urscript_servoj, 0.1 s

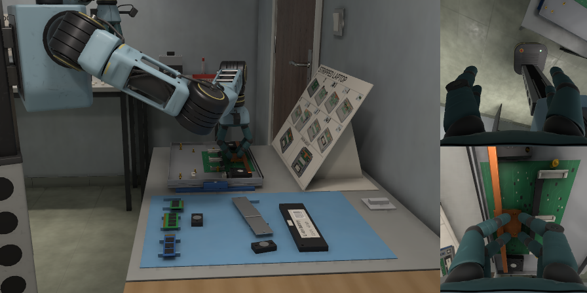R joints 56 26 -63 90 -122 99 76, 489 -103 44, 2 -1 -100, -93 38 -3, 11, tips 18 -12 129, 19 15 131, -19 14 130, -19 -12 129. L joints 120 75 -76 144 -49 107 -14, 234 224 307, 0 0 -100, 0 -100 0, 112, tips 19 66 131, 19 -66 131, -19 -66 131, -19 66 131. Torso joints 678. Base. Camera -106 -1209 427, 43 86 -28, 90 -44 0
servoj([0.9737, 0.4502, -1.0987, 1.5654, -2.1319, 1.7227, 1.3262]) # right
rq_move(230) # right
set_thumb([0.018, -0.012, 0.129]) # right
set_index([0.019, 0.015, 0.131]) # right
set_middle([-0.019, 0.014, 0.130]) # right
set_ring([-0.019, -0.012, 0.129]) # right
servoj([2.0955, 1.3128, -1.3212, 2.5143, -0.8516, 1.8741, -0.2369]) # left
rq_move(0) # left
set_thumb([0.019, 0.066, 0.131]) # left
set_index([0.019, -0.066, 0.131]) # left
set_middle([-0.019, -0.066, 0.131]) # left
set_ring([-0.019, 0.066, 0.131]) # left
set_torso([0.678])
set_base([0.000, 0.000, 0.0000])

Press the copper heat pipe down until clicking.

servoj([0.9759, 0.4471, -1.0968, 1.5528, -2.1155, 1.7303, 1.3185]) # right
rq_move(213) # right
set_thumb([0.018, -0.019, 0.133]) # right
set_index([0.019, 0.016, 0.131]) # right
set_middle([-0.019, 0.015, 0.131]) # right
set_ring([-0.019, -0.020, 0.133]) # right
servoj([2.0961, 1.3048, -1.3218, 2.5034, -0.8517, 1.8778, -0.2379]) # left
set_torso([0.676])
set_base([0.000, 0.000, -0.0004])
